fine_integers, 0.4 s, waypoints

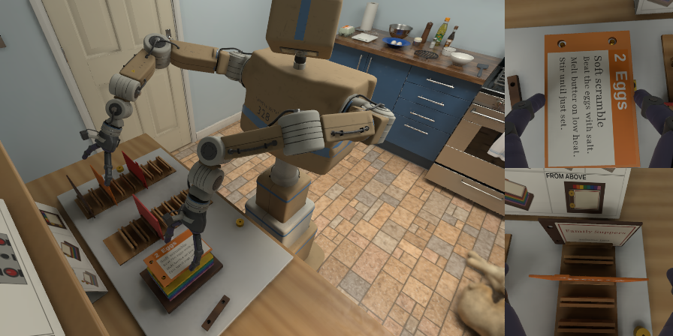R 619 -367 144, 62 0 -79, -1 -100 0, 126, tips 0 -92 134, 0 91 135. L 585 83 123, 48 2 -87, 0 -100 -2, 98, tips 0 58 146, 0 -56 146. Base. Camera 743 479 786, -55 -50 -67, -70 72 4
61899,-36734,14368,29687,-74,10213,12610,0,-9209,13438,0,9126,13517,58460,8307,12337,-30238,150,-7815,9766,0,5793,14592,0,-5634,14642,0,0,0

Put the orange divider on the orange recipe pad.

61842,-36823,11101,29725,42,10183,12610,0,-9166,13494,0,9115,13521,58483,8272,11142,-30231,149,-7817,8305,0,5232,14690,0,-4698,14706,-4,10,1
